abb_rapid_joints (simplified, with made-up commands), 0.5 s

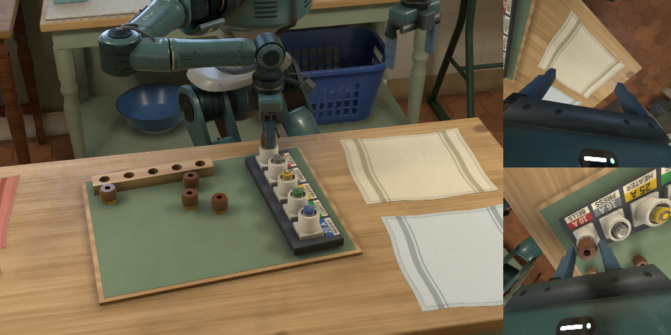R joints 92 62 -95 125 -91 87 5, 367 -235 927, 0 -1 -100, 85 -52 0, 43. L joints 108 23 -91 87 -73 97 -116, 475 75 1072, 0 0 -100, 0 100 0, 110. Torso joints 371. Base. Camera 1544 -1116 1849, -67 48 -56, 59 81 -2
T_ROB_R: MoveAbsJ [92.3,61.6,-95.1,124.8,-90.7,87.3,4.6], v10, fine, tool0;
T_ROB_R: g_MoveTo 43.5;
T_ROB_L: MoveAbsJ [108.3,23.4,-91.2,86.6,-73.5,97.0,-115.9], v10, fine, tool0;
T_ROB_L: g_MoveTo 110.0;
Set_torso [371.4];
Set_base [0.0,0.0,0.0];

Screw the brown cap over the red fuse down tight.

T_ROB_R: MoveAbsJ [92.5,61.5,-95.2,124.8,-90.7,87.3,-55.2], v10, fine, tool0;
T_ROB_L: MoveAbsJ [108.5,23.4,-91.3,86.6,-73.4,96.9,-115.9], v10, fine, tool0;
Set_base [-0.2,0.0,0.0];
